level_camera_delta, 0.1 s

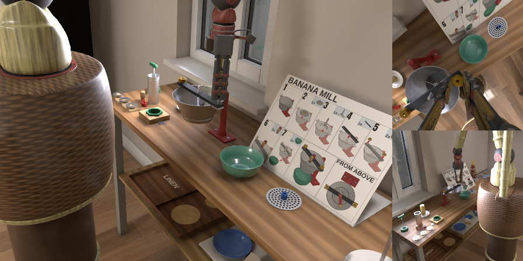R 89 425 1041, 0 100 0, 4 0 -100, 26. Base. Camera 665, 2 48 88, 100 -5 0

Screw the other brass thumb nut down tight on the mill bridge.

R499505500500495500474 B500500500
